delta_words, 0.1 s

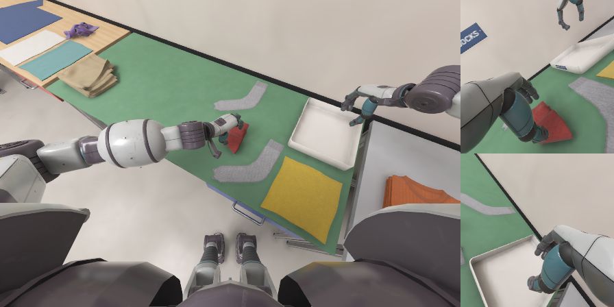R 481 488 424, 0 100 1, -1 -1 100, 55, tips 21 20 153, 30 96 155, 6 96 154. L 9 601 408, 21 95 24, -62 32 -72, 74, tips 21 -11 153, 30 -105 155, 6 -105 155. Base. Head 0 63. Camera 1514, 0 89 45, 100 0 0

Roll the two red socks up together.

R right 0 tipaway 0 open 1t500500500i500500500m500501500 L left 6 down 7 near 6 tipaway 3 tipright 4 open 1t500500500i500500500m500500500 B500500500
